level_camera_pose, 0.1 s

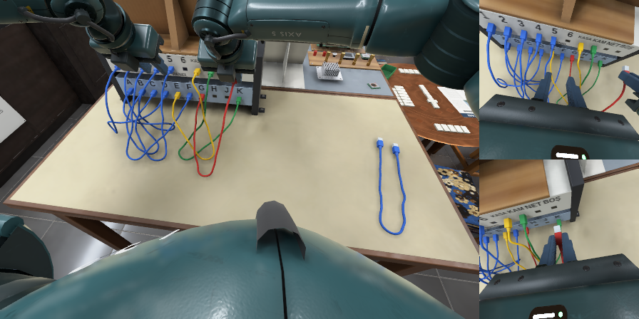R -13 276 473, 10 81 58, 99 -2 -15, 13. L -193 243 456, 11 80 59, 98 0 -18, 30. Base. Head 8 52. Camera 462, 0 79 62, 100 0 0
R497569368510581558599498485013 L452561364511580559598500482030 B500500500 E500500

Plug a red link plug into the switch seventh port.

R489572374509580559599500486000 L446556353510591541597500476030
